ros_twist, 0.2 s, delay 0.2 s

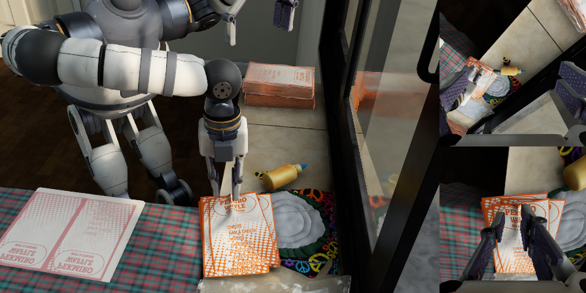R 492 -34 54, 3 4 -100, 60 80 5, 24. L 388 119 286, 0 0 -100, 0 100 0, 120. Camera 969 -414 615, -63 48 -61, 60 80 1

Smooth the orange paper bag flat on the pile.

right_twist: {linear: {x: -0.007, y: -0.026, z: -0.036}, angular: {x: -0.15, y: 0.12, z: 0.04}}
right_gripper: {position: 0.024}
left_twist: {linear: {x: 0.000, y: 0.000, z: 0.000}, angular: {x: 0.00, y: 0.00, z: 0.00}}
left_gripper: {position: 0.120}
